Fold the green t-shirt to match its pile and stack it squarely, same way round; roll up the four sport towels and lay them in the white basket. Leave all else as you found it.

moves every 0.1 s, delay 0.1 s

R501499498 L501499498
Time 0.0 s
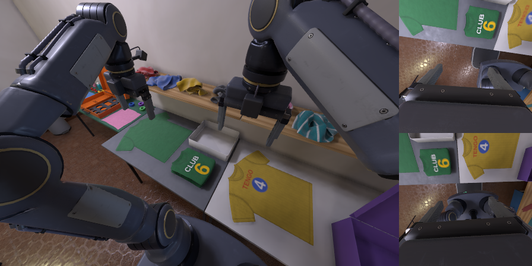C545 R524563310500600500589500454110e554537245 L445570343500600500589500454110e436539270 E527544

E491498
E467494
R500500499 L500499499 E434488
E402482
E378478
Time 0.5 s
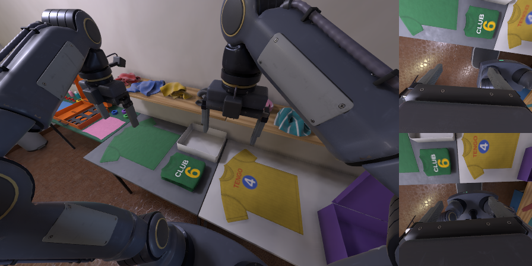C542 R505564313500600500597500475110e549538257 L421571329500600500597500475110e428540256 E514542

E368476
E373477
E393481
E425487
hold
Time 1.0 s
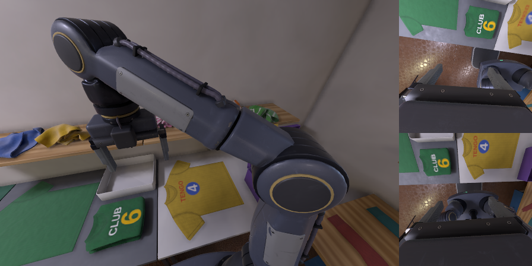C536 R454567303500600500593500536110e523540283 L377573266500600500593500536110e425542211 E478536

hold
hold
hold
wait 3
E507500
E528500
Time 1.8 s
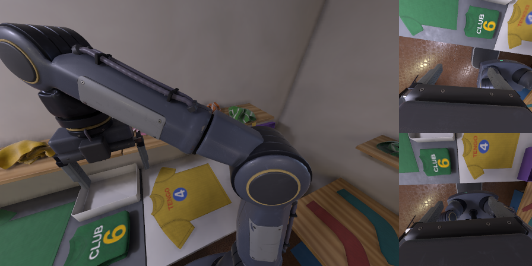C535 R450567300500600500591500541110e520541284 L375574258500600500591500542110e427543206 E475535

E558500
E592500
E621500
E639500
E646500
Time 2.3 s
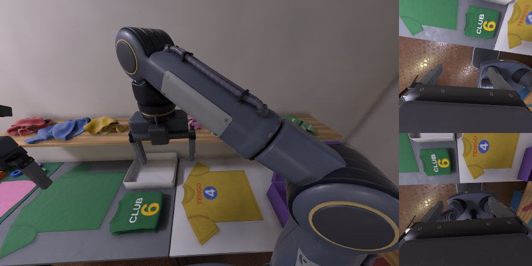C535 R482567312500600500600500502110e540541270 L397574304500600500600500502110e423542236 E499535

E642500
E625500
E599500
E564500
hold
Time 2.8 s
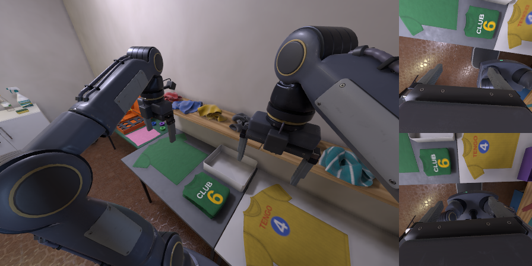C535 R540567301500600500577500436110e556541231 L470574350500600500577500436110e446542281 E539535

hold
hold
hold
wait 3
B500502500
B500507500
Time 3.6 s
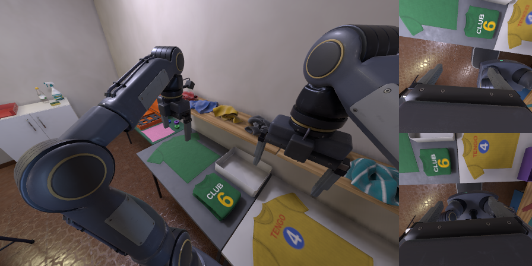C535 R543567299500600500574500433110e556541228 L476574351500600500574500433110e448542283 E542535

B501515500
B502522499
B502529499
B502534499
B502540499
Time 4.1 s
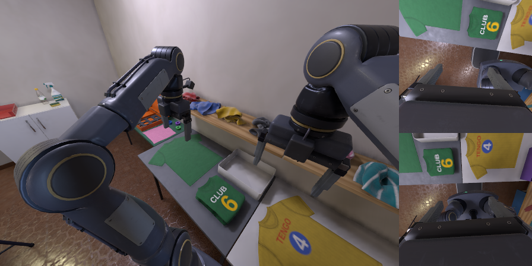C535 R543567299500600500574500433110e554541230 L475574351500600500574500433110e446542285 E542535

B503545499
B503552499
B504556498
B504560498
B504562498
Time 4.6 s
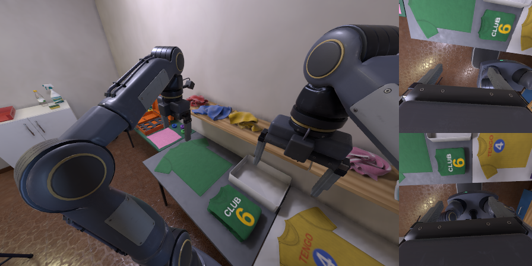C535 R543567299500600500574500433110e554541231 L476574351500600500574500433110e446542286 E542535

B504566498
B504569498
B504570499
B504571498
B504571498
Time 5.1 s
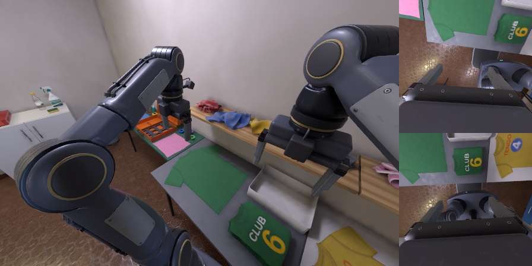C535 R543567298500600500574500433110e554541231 L476574351500600500574500433110e446542286 E542535

B505574498
B505572498
B505570498
B504567498
B504564498
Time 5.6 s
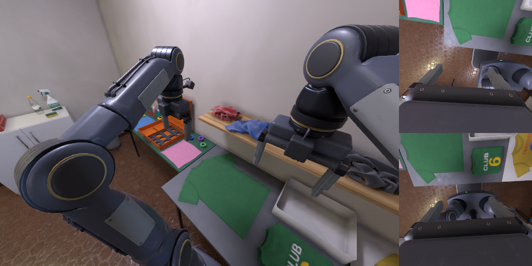C535 R543567299500600500574500433110e554541231 L476574351500600500574500433110e446542286 E542535

B504560499
B503557499
B503552499
B503547498
B503542499
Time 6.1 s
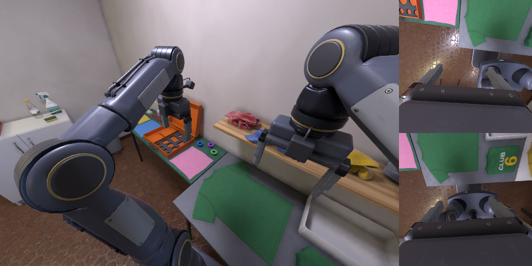C535 R543567298500600500574500433110e557541228 L476574351500600500574500433110e448542283 E542535

B502536499
B502531499
B501523499
B501516500
B501510500
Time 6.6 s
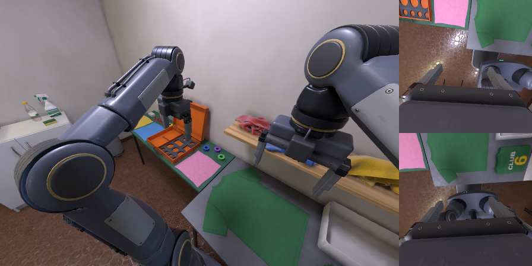C535 R544567298500600499574500433110e556541228 L476574351500600500574500433110e448542283 E542535

hold
hold
hold
hold
hold
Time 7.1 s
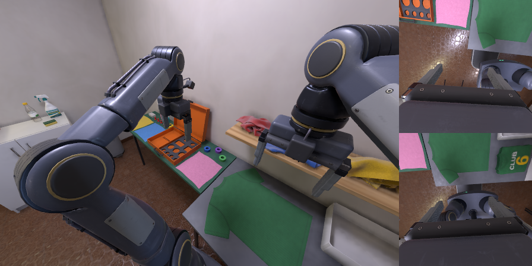C535 R543567298500600500574500433110e556541228 L476573351500600500574500433110e448542284 E542535

E496501
E477507
E446517
E413527
E389534
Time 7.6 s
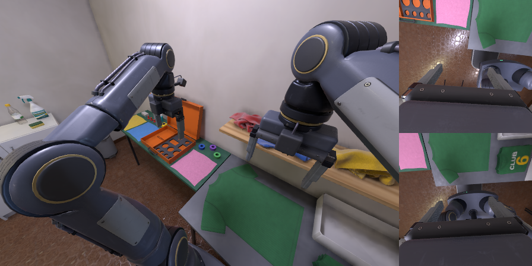C538 R534566304500600500582500443110e556540237 L460573348500600500582500443110e441542277 E534537

E381537
E391534
E419525
hold
hold
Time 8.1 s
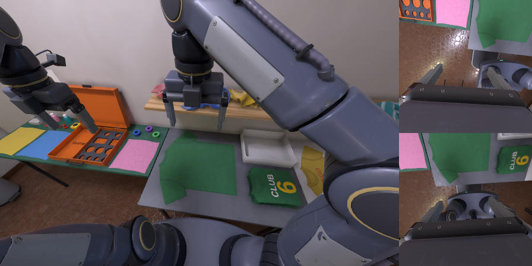C547 R488563314500600500600500495110e543536269 L402569312500600500600500495110e424538242 E503547

hold
hold
hold
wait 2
R506510499501500500500 L506509499501500500500
R511523500502500500493 L511520500502500500493
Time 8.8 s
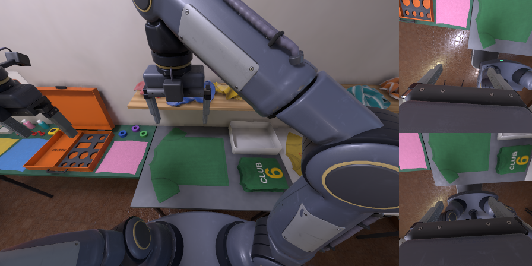C548 R485563314500600500600500499110e543536270 L399569308500600500600500499110e424538238 E500548

R517536502504500500500 L517530502504500500500
R521545503505500500488 L521538504505501500488
R522548504505501500500 L522542506505501500500
R522547505505501500484 L522542507505500500490
R521546507505500500500 L521541509505500500500
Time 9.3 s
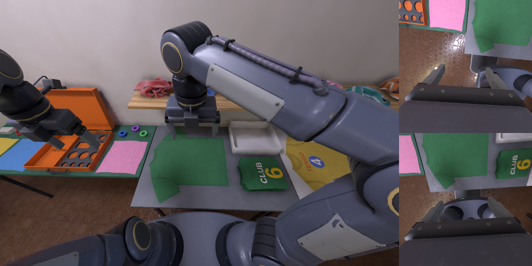C548 R493582316501600506600500499099e554535265 L407587310500600506600500498098e427539232 E500548

R520544508505500501495 L520539511505501500496
R520545509505500500500 L520540512505501500500
R520544509505500500496 L520539513505500500495
R519540509505500500500 L519537514505500500500
R519541511505501500495 L520537515506501500495
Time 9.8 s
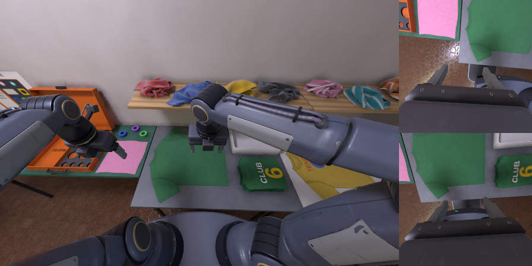C548 R505610321500599516600500498085e563536261 L419611317500599516600500498085e426539232 E500548

R518539512505501500500 L519535515506501500500
R517536511505500500495 L518534515505500499496
R517535512505500500500 L517533517505500500500
R516534513505500500496 L517532518505500500495
R516533515505500500500 L517531520505500500500
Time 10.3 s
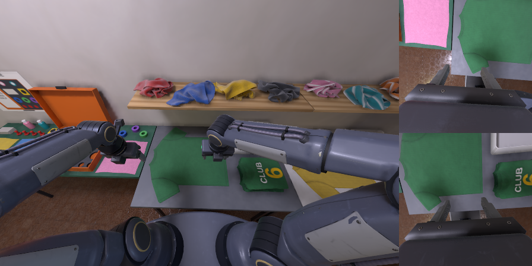C548 R514631328501597525600500497071e561536264 L429631327500597525600501497071e420538244 E500548

R515532518505500500495 L517531522506500500496
R515531521506500500500 L517530526506500500500
R515530523506500500496 L516529529505500499495
R515530527505500500500 L517529532505500499500
R513528530505500500495 L516528535506500500496
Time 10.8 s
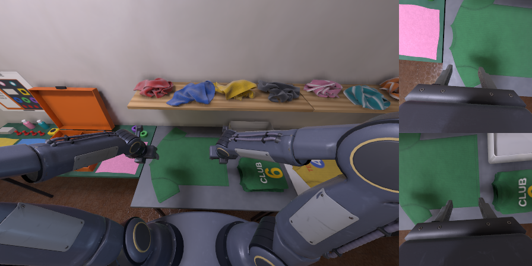C548 R523648339501594534600500498062e553537276 L438648340501594534600500497062e412542269 E500548

R514527532506501500500 L516527538506500500500
R514526533506500500496 L515526540506500500495
R513524536505500500500 L514525542506500500500e507521549
R513524539505500500495 L514525545506500500496
R512523540506500500500 L512523547505499501500
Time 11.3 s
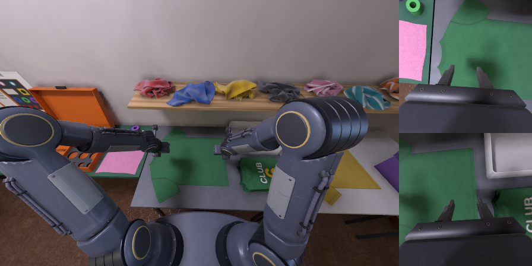C548 R530663358501590543600500497048e540545294 L447663362502590543600499496049e415553297 E500548

R511521538506500500500 L512521546505500501497
R509516532504500500500 L510516538505500500500
R506510523503500500500 L506510527504499500500
R503504511 L503504515
R501501503501500500497
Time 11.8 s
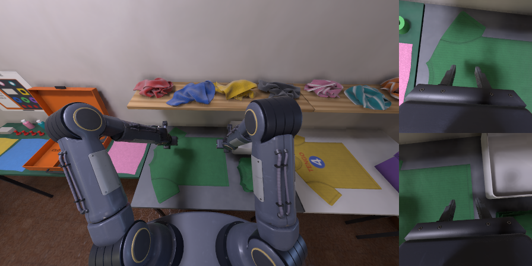C548 R534673374501587549600500497048e535554305 L453672381502587549600500497046e420562310 E500548

R501499500501500500497
R500499499501500500497
hold
hold
hold
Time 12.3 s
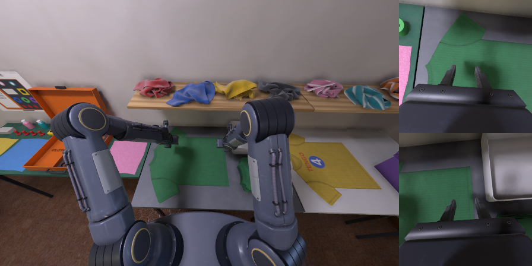C548 R535673375501586550600500498045e533554306 L453673382501587550600500497046e421563312 E500548

hold
hold
L500499499
R501498498 L500498498
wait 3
R500501505 L501501508
R500503511 L501503518
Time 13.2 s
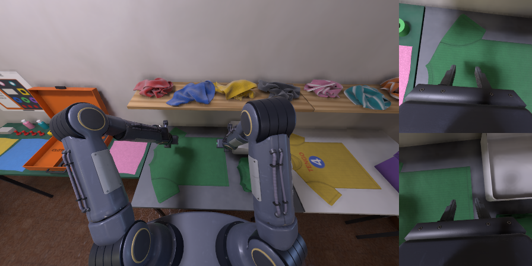C548 R535673375501586550600500498045e534555306 L453673383501587550600500497046e421564312 E500548

R500507518 L501507527
R500510522 L501509534
R501511525 L501511537
R501512526500501500500 L501512537
R501513526 L500514537e498535520
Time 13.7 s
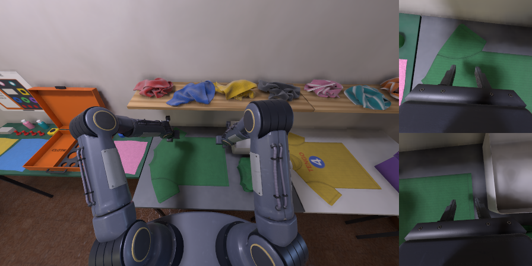C548 R535678387501587550600500497045e540563315 L453678400501587549600500497046e421576322 E500548

R500515525500500500500 L500514536
R500515526 L501515535501500500500
R501516526 L502515534
R501517526 L501516534
R501517525 L501517533
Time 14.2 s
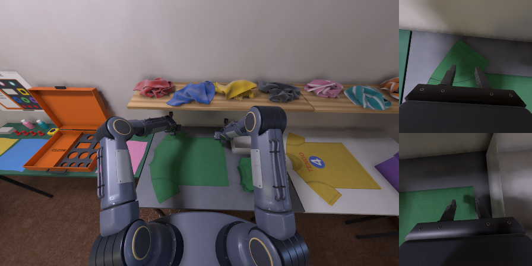C548 R535686400502587550600500497045e545573323 L454685417501587550600500497046e423592329 E500548

R501515521 L501516526
R501511514 L501511517
R500505507 L501504508
L500500502
hold
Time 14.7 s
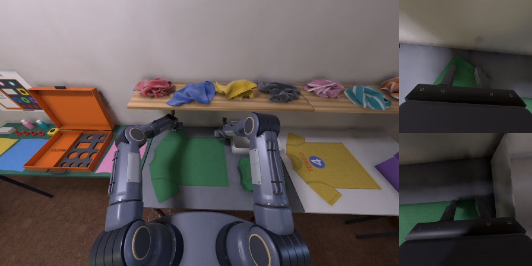C548 R535693410501587550600500497045e549584328 L454693430501587550600500497046e428607334 E500548

hold
hold
R500501499 L500500498
R500502499 L500501498
R500502499 L500502499
R500502499 L500502499
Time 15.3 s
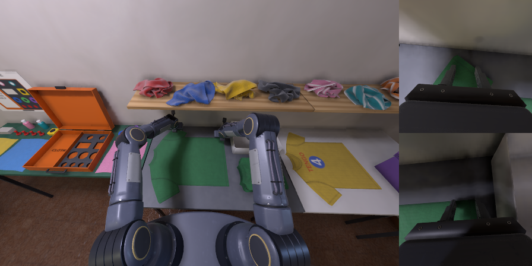C548 R535694410501587550600500497045e548585329 L454694430501587550600500497046e428608334 E500548

R500502498 L500502499
R500502498 L500502499
R500502499500500500497 L500502499
L500502498
R500501499
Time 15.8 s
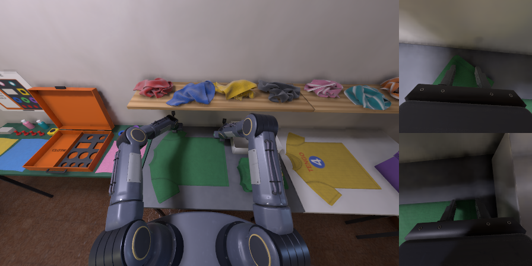C548 R535695410502587550600500497045e548585329 L454695430501586550600500497046e428609335 E500548

R500502499500500500496 L500503499
R500502499500500500509
hold
hold
hold
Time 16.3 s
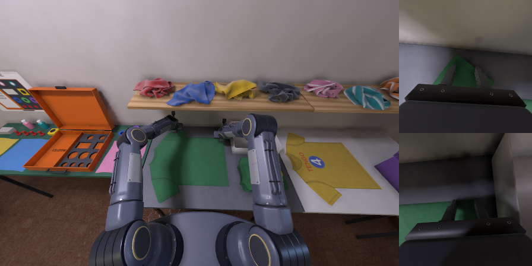C548 R535695410502587550600500497043e548586330 L454695430501586551600500497046e428609335 E500548

hold
hold
R500501499500500500496 L500503498500500500496
R499502499
R498502499500500501490 L500502498499500500490
hold
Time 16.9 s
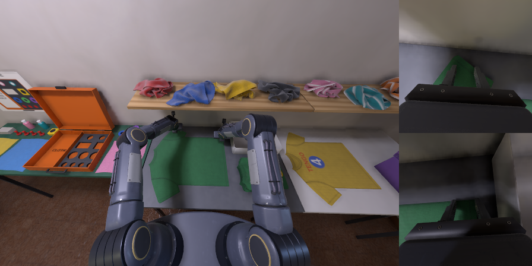C548 R535695410502586550600500497041e547586330 L454695430501586551600500497037e428609335 E500548

R499502498499500500496 L501503499500500500496
R498502498
R498502499500500500496 L501502498500501500496
R498502499
R498502499500500500495 L500503498499500500495
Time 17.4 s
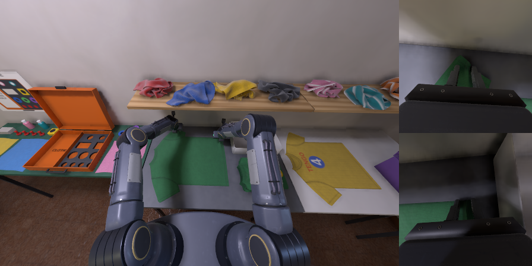C548 R534695410502586550600500497027e546586330 L454695430502586551600500497029e428609335 E500548

R498502499
R498502498499500501495 L501502498499500500495
R498502498
R498502499500500500496 L501503498500500500495
hold
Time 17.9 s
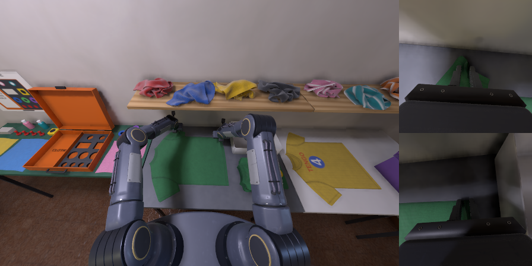C548 R534695410502587550600500497014e547586330 L454695430502586550600500497015e428609335 E500548

R498503498500500500495 L500503498500500500495
R498503498
R497502498499500500497 L500502498499500500497
hold
R498503499 L500503498
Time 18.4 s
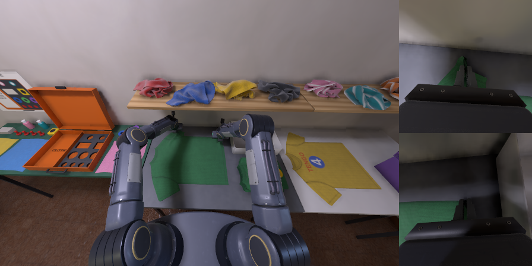C548 R532695410502587550600500497006e545586330 L454695430502586551600500497005e428609335 E500548

hold
R498502498
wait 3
R500503499
hold
hold
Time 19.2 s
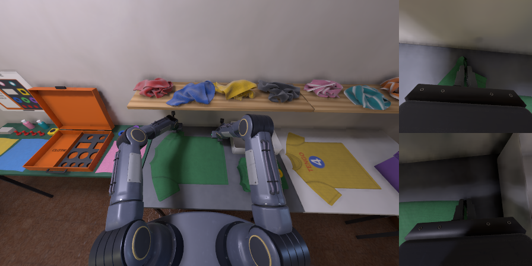C548 R532695410502587550600500497006e545586330 L454695430502586551600500497005e428609335 E500548

hold
R500500498502500500500 L500498498501500500500
R500497498504499500500 L500493497504500500500
R500493498506499500500 L500485496506500500500
R501489497508500500500 L500479494508500500500
R500488495509500500500 L500477492509500500500
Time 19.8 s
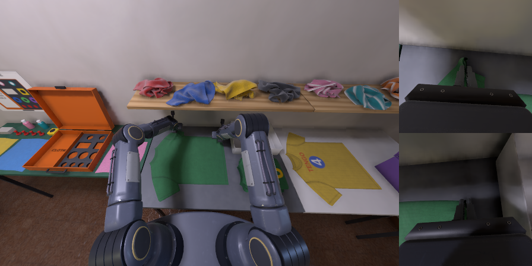C548 R532693410502583556600500497005e540583328 L454691429502583556600500497005e427604333 E500548

R500487495509500500500 L500477490509500500500
R500488494508500500500 L500478489508500500500
R500487494508500500500 L500478488508500500500e516469491
R500488493508500500500e459509486 L500480486507499500500e511473491
R501489492508500500500e462512487 L500482484507499499500e495481490
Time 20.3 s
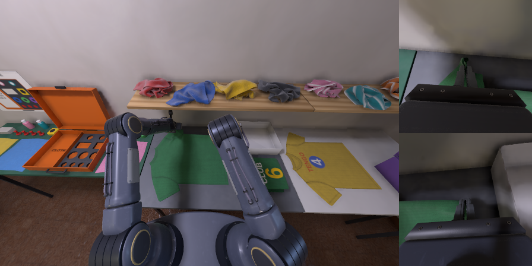C548 R532686407501572569600501498005e512583320 L453678423502572569600501497005e433582328 E500548

R501489492507500500500e471509488 L500483483506500499500
R500490491505500499500e480505490 L499484481505500500500
R500491490503500499500e486501491 L500484480
R501492489502500500500 L500485479502500500500
R501492488 L501486477502500500500
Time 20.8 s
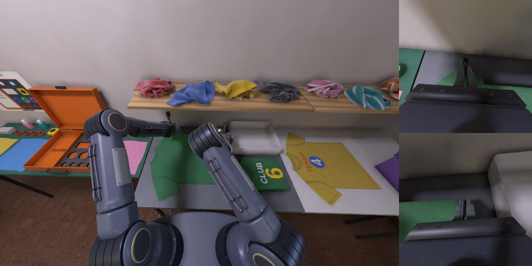C548 R532681402502566575600500498005e501584314 L453669413502567575600500497005e423575321 E500548

R500492488502500500500 L500488476
R500495488 L500490476501500500500
R500498488 L499493477501500500500
R501498488 L500497476
R500499488 L500499476
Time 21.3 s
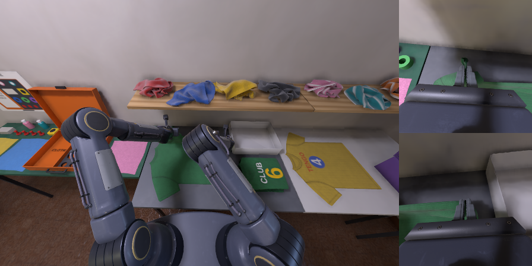C548 R532678396502565576600500498005e497582310 L453665401502565576600500497005e416570315 E500548

R500500488499500500500 L500500475499500500500
R501501487 L500501475e497493493
R501501487499500500500 L500502474498500500500
R501502487498500500500 L500503474
R500502489e497500497 L500504478499500500500
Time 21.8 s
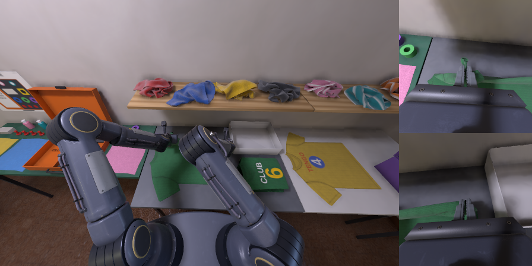C548 R532679390502566575600500498005e496581308 L453666387502567574600500497005e413567311 E500548

R500502491e495502497 L500504483
Re498501499 L500502490
R501500498
hold
hold
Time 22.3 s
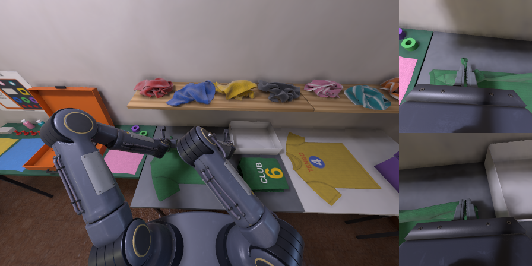C548 R532680388502567574600500498005e495581307 L452668383502567574600500497005e412567310 E500548

R500499499
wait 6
R501500496 L501501494
R502500493502500500500 L501502489501500500500
R502500491503500500500 L500503484503500500500
R501500489504500500500 L500505480504500500500
